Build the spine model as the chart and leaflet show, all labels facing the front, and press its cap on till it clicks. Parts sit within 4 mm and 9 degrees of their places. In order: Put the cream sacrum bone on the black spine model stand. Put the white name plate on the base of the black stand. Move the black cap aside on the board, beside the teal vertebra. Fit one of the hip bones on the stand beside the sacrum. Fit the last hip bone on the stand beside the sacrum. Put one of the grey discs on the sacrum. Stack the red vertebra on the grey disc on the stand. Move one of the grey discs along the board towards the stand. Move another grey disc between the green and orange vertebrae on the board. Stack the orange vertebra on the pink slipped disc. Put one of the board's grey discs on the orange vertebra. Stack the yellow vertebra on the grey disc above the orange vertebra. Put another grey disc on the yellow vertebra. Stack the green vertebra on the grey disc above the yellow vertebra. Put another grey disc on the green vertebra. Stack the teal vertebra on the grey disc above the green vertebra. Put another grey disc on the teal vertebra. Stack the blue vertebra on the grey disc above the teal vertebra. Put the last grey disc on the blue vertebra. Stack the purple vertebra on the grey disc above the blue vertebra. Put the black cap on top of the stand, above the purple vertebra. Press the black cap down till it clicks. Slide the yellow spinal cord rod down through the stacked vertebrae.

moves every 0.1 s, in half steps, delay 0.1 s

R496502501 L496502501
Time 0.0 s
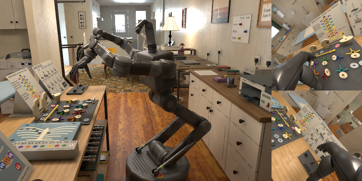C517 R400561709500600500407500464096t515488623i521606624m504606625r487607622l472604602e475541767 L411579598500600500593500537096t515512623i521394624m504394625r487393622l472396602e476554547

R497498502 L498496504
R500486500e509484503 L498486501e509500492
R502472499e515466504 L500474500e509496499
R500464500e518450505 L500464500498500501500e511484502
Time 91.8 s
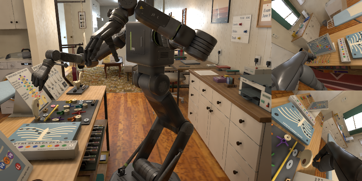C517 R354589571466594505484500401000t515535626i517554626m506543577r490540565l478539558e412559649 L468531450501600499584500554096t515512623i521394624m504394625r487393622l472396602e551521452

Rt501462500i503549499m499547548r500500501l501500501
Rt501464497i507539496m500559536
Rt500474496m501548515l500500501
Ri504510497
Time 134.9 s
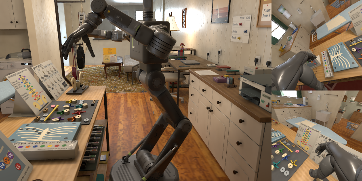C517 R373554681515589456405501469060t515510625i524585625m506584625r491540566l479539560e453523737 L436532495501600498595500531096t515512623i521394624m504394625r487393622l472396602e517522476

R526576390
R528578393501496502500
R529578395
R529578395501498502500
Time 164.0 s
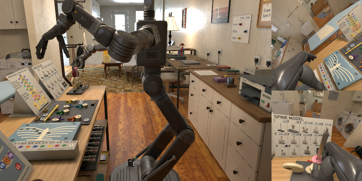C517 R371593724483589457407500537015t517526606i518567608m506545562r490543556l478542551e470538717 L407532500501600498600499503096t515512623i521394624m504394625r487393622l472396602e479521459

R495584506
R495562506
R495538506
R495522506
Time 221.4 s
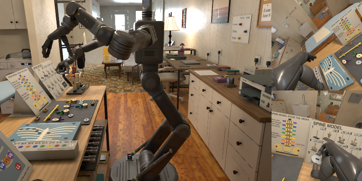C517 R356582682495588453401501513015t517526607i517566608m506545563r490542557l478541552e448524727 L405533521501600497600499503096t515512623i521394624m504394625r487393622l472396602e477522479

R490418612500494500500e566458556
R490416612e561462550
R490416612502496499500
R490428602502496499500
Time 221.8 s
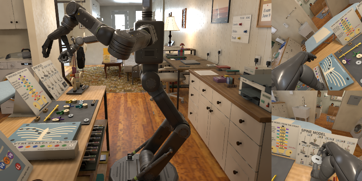C517 R356564704496588453400501510016t517526607i517566608m506545562r490543556l478542551e453518732 L405533521501600497600499503096t515512623i521394624m504394625r487393622l472396602e477522479

R489434590500496500500
R489452568
R489468547
R489484527
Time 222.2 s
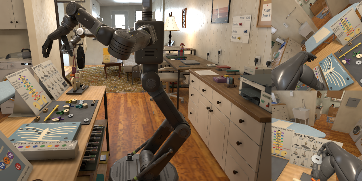C517 R356553718497588453400500508016t517526607i517566608m506545562r490543556l478542551e451516731 L405533521501600497600499503096t515512623i521394624m504394625r487393622l472396602e477522479

R489494515
hold
hold
hold
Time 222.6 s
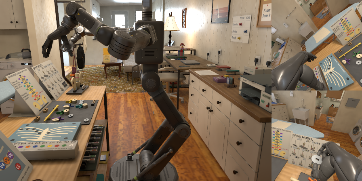C517 R355551720497588453400501508016t517526607i517566608m506545562r490543556l478542551e451515730 L405533521501600497600499503096t515512623i521394624m504394625r487393622l472396602e477522479

R497502507
R510504510
R537506518500498500500
R558508523500496500500
R556508524500496500500
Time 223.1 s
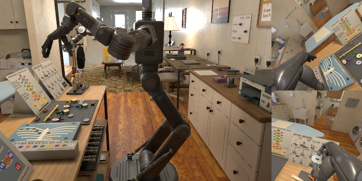C517 R364552723497588453400500507016t517526607i517566608m506545562r490543556l478542551e460516737 L405533521501600497600499503096t515512623i521394624m504394625r487393622l472396602e477522479

R540508519500496500500e592488548
R520506511
R503506505
R494510502
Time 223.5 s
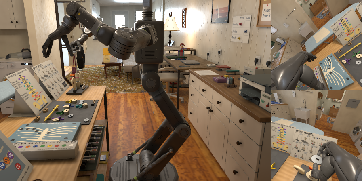C517 R371553725498588453400500505016t517526607i517566608m506545562r490543556l478542551e466515740 L405533521501600497600499503096t515512623i521394624m504394625r487393622l472396602e477522479

R492514503
R495522503
R495528503
R495524503
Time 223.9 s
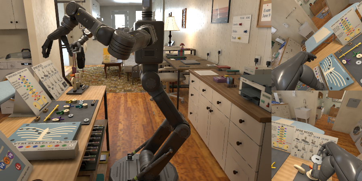C517 R371556725498588453400500505016t517526607i517566608m506545562r490543556l478542551e467516740 L405533521501600497600499503096t515512623i521394624m504394625r487393622l472396602e477522479

R493514505
R493508505
hold
hold
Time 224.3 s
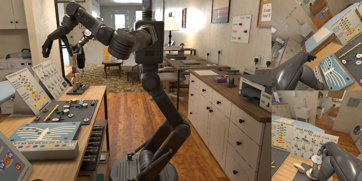C517 R371558725498588453400500505015t517526607i517566608m506545562r490543556l478542551e467517740 L405533521501600497600499503096t515512623i521394624m504394625r487393622l472396602e477522479

hold
hold
R492504503
R491502504
R491502504
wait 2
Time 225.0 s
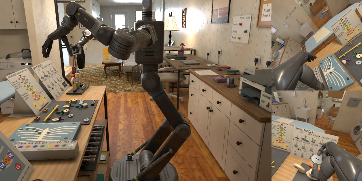C517 R371558725498588453400500505016t517526607i517566608m506545562r490543556l478542551e466517740 L405533521501600497600499503096t515512623i521394624m504394625r487393622l472396602e477522479

R492510503
R492520503
R492546503
R493574505
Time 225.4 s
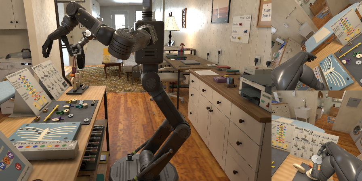C517 R371561725498588453400500505016t517526607i517566608m506545562r490543556l478542551e466518740 L405533521501600497600499503096t515512623i521394624m504394625r487393622l472396602e477522479

R493598505
R492612506
R492616506
R493608505e525518512
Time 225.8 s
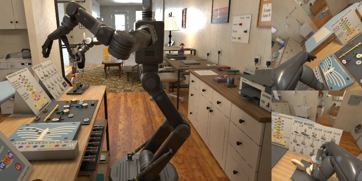C517 R371584725498588453400500505016t517526607i517566608m506545562r490543556l478542551e464527738 L405533521501600497600499503096t515512623i521394624m504394625r487393622l472396602e477522479

R492586506
R492562506
R492536506
R492520506
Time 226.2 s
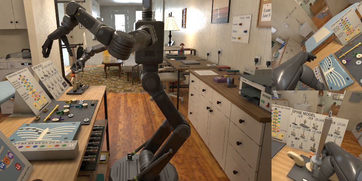C517 R371597725498588453400500505016t517526607i517566608m506545562r490543556l478542551e461532735 L405533521501600497600499503096t515512623i521394624m504394625r487393622l472396602e477522479

hold
hold
hold
Rt500503499i501496499
Rt500501500i500499500
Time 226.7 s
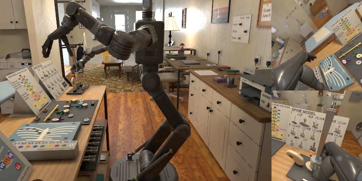C517 R371598725498588453400500505016t518526607i517566608m506545562r490543556l478542551e461532735 L405533521501600497600499503096t515512623i521394624m504394625r487393622l472396602e477522479

R492504503t500499500i500501500
Rt500498500i500502500
Rt500497500i500502499
Rt499497500i499503499
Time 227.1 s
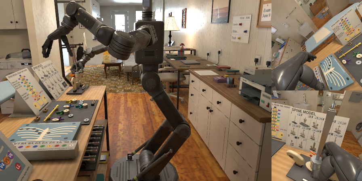C517 R370598725498588453400500505019t518523607i517568608m506545562r490543556l478542551e461532735 L405533521501600497600499503096t515512623i521394624m504394625r487393622l472396602e477522479

Rt497493500i499507500m500499504r500498504l500498503
Rt499496499i499506500m500499506r500499503l500499503
Rr500498507l501498506
Rm500500506r500500504l500499503
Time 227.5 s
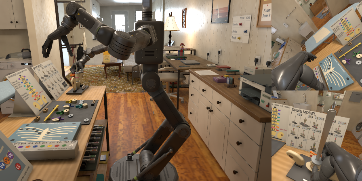C517 R370598724498588453400500505027t516518607i516574608m506544568r490542560l478541554e461532735 L405533521501600497600499503096t515512623i521394624m504394625r487393622l472396602e477522479

R492504506m500500505r500500504l500500503
R492500506m500499505r500500502l500500502
R493494505r500500502
R493486505
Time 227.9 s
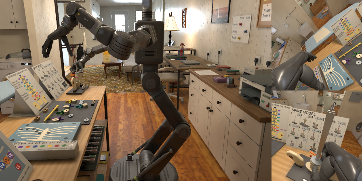C517 R370597725498588453400500505026t516518606i516575608m506543573r490541564l478540558e461531736 L405533521501600497600499503096t515512623i521394624m504394625r487393622l472396602e477522479

R493482505m500500501r500500502l501500501
R493484505r500499501
R493490505r500499501
Rr500499501l500499501
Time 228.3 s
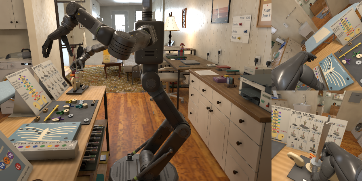C517 R371592725498588453400500505026t516518606i516575608m506543574r490541565l479540559e462529737 L405533521501600497600499503096t515512623i521394624m504394625r487393622l472396602e477522479

hold
hold
Rt500500501i500501502m500500501
Rt502496508i500507510m500501511
Rt503487515i501519516m499514534
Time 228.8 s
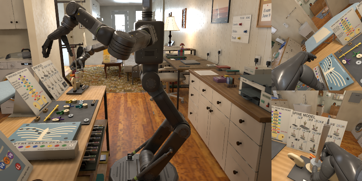C517 R370592725498588453400500505028t517518608i516577611m506543577r490540566l478539560e462529737 L405533521501600497600499503096t515512623i521394624m504394625r487393622l472396602e477522479

Rt500476516i505526514m499537547
Rt497474509i506520507m500558538
Rt499482502i505511500m501545518
Rt498492499i504503499m501527502
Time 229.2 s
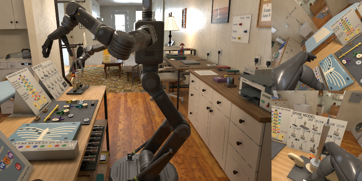C517 R370592725498588453400500505096t517489623i522603625m506597626r490540566l478539560e462529737 L405533521501600497600499503096t515512623i521394624m504394625r487393622l472396602e477522479

Rm501512499
hold
hold
Re550494526
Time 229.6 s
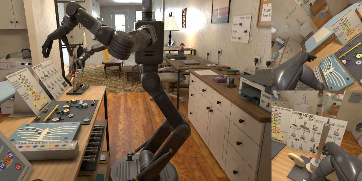C517 R370592725498588453400500505096t515488623i524602626m506606625r490540566l478539560e462529737 L405533521501600497600499503096t515512623i521394624m504394625r487393622l472396602e477522479

Re552506525
Re552508525
Re549508525
Re550510523
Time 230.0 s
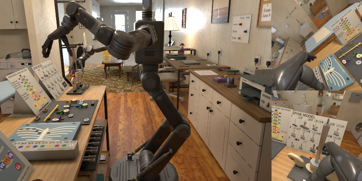C517 R370592725498588453400500505096t515488623i524601626m506606625r490540566l478539560e464535736 L405533521501600497600499503096t515512623i521394624m504394625r487393622l472396602e477522479

Re552510522
R492504506e549510522
Re548512520
Re550514519
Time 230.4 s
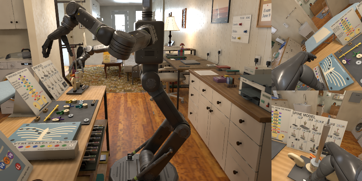C517 R370592725498588453400500505096t515488623i524601626m506606625r490540566l478539560e465541735 L405533521501600497600499503096t515512623i521394624m504394625r487393622l472396602e477522479

R490506507e546516517
R490506507e545518515
Re549520515
Re548524513
